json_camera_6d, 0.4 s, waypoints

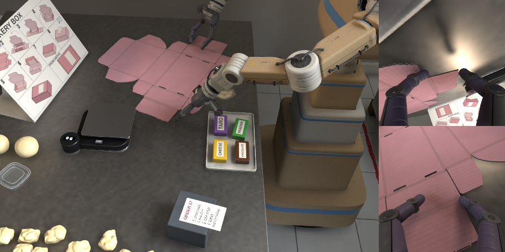R 32 -345 1845, -46 87 18, -60 -45 66, 60, tips 0 -38 146, 0 38 147. L -23 -42 1552, -58 49 65, -49 44 -76, 53, tips 0 39 146, 0 -31 146. Base. Camera 1114, 2 -69 -72
{"right": {"position": [0.032, -0.345, 1.845], "rotation": [-0.652, -0.191, -0.734, -0.605, -0.453, 0.655], "gripper": 0.060, "thumb": [0.000, -0.038, 0.146], "index": [0.000, 0.038, 0.147]}, "left": {"position": [-0.023, -0.042, 1.552], "rotation": [0.653, 0.757, 0.018, -0.485, 0.436, -0.758], "gripper": 0.053, "thumb": [0.000, 0.039, 0.146], "index": [0.000, -0.031, 0.146]}, "base": [0.000, 0.000, 0.000]}

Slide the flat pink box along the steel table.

{"right": {"position": [0.070, -0.373, 1.877], "rotation": [-0.648, -0.170, -0.742, -0.631, -0.425, 0.649], "gripper": 0.061, "thumb": [0.000, -0.038, 0.146], "index": [0.000, 0.039, 0.148]}, "left": {"position": [0.036, -0.072, 1.587], "rotation": [0.496, 0.863, -0.099, -0.684, 0.318, -0.656], "gripper": 0.073, "thumb": [0.000, 0.039, 0.146], "index": [0.000, -0.051, 0.147]}, "base": [0.000, 0.000, 0.000]}
